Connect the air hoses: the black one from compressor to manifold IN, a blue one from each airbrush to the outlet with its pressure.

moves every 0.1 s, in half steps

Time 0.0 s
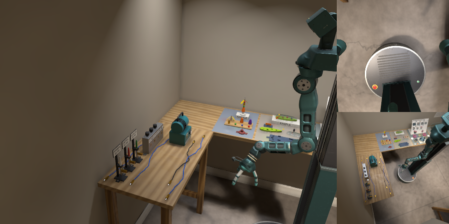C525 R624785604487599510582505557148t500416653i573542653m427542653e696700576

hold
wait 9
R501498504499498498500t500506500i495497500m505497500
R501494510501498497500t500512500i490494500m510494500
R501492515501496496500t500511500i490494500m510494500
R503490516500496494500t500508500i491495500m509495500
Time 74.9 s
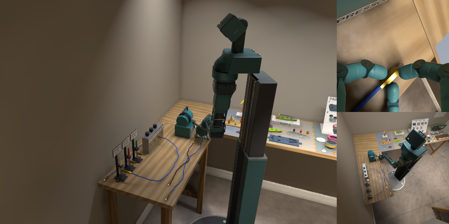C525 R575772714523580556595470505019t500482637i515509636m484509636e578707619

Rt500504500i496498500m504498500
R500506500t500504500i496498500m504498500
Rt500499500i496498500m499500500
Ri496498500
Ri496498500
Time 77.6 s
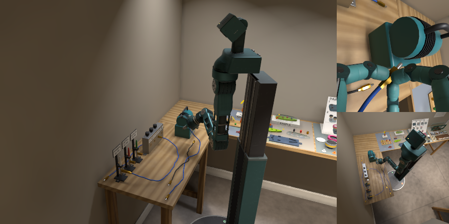C525 R540734691477557579578462550008t500485637i506503633m486508636e578710591

R420492460508452499500m511491490
R423504461504452499500m511491490
R423516461501452497500m511491490
R425528460501452496500i498499500m511491490
R427538462498450494500t500508493i500500501m509492491
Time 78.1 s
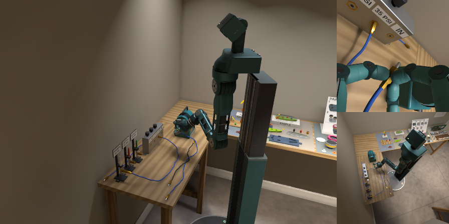C525 R518738680446556564548458577008t500485636i506503634m486508636e577710594

R428548463495450493500t500509493i499499501m510491490
R429556465493454492500i498499500m511491489
R432562469493456492500m511491489
R434564474493460492500m511491489
R442554486495470493500i498499501m511491490
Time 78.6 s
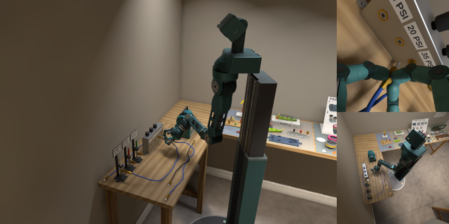C525 R499754671430563535510460591008t500485636i506503634m486508636e572709607

R451540498496482495500m511491490
R462522507497492497500t500510492m511490489
R474508509m511490489
R487502506t500508493i499499499m509491491
Rt500507494i500500499m508492492
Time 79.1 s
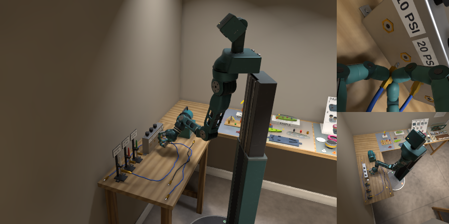C525 R491759672430564530504461592009t500485636i507504636m486508636e566707614

R500500500m508492493
Rm508492492
Rm508492492
Rm508492492
Rm508492492
Rm508492492
Rm508492492
R494500502500504500500m508492492
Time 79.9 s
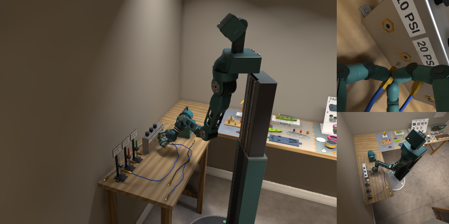C525 R491759672430564530504461592010t500485636i507504635m486508636e566707614

R491500503500506500500m508492492
R487500505500508500500m508492492
R483500506502508499500m508492492
R483500506m508492492
R486500507m508492492
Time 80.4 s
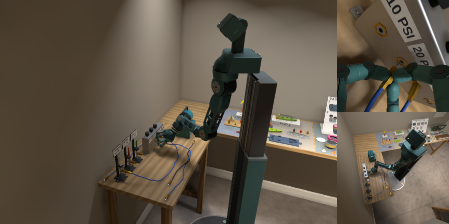C525 R488759674432564535509460591010t500485636i507504635m486508636e564707615

R489500506m509492491
R491500503t500508494i497499500m510491491
Rt500509493i496498498m511491490
R496500499m511490490
Rm511491490
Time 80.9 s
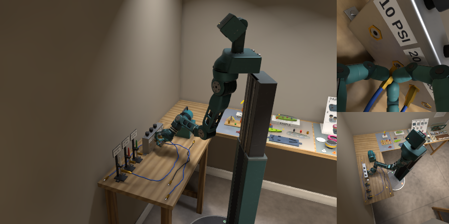C525 R486759675432564535510461591010t500485636i507504635m486508636e563706616

Ri496498498m511491490
Rt500512491i492496495m514489486
Rt500519484i483490485m522484476
R496500501t500524478i476487476m527482466
R492500503i478487478m528482465
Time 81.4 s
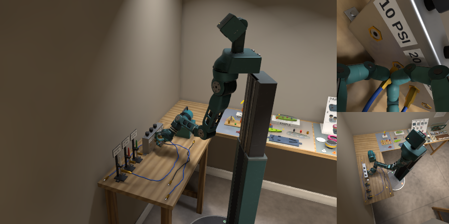C525 R485759675432564535509461591005t500486636i502501629m486508636e563706616

R489498506t499523476i484491490m528481464
R487496506t499522477i509506518m528481463
R486496507t500525479i497498503m531482468
R480494509i496498501
R472496512t500526477i495497499m532482466
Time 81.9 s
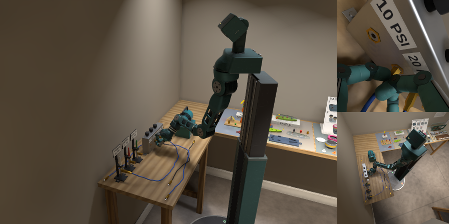C525 R484759675432565534509461592013t500488637i486492618m487508637e561705618

R467496514
R465496516
R464496517
R462496518
hold
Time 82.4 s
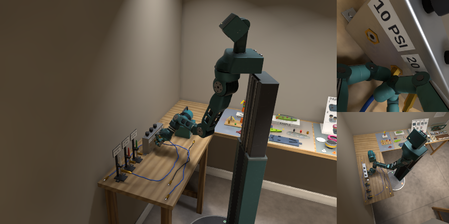C525 R483759675433567533508462592014t500488637i484491616m486508637e560704620

hold
Rt500527476i498499502m533481465
hold
R465496514
R474498511
R486498507
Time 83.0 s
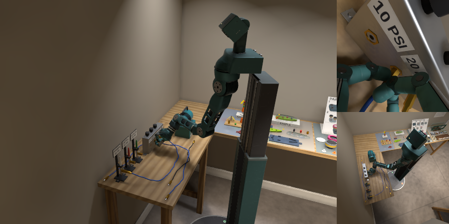C525 R483759675433566533508462592015t500488638i484491616m486508637e560704620

R494498502
R501498497
R503500497t500527474i497498500m534481462
R506500498
hold
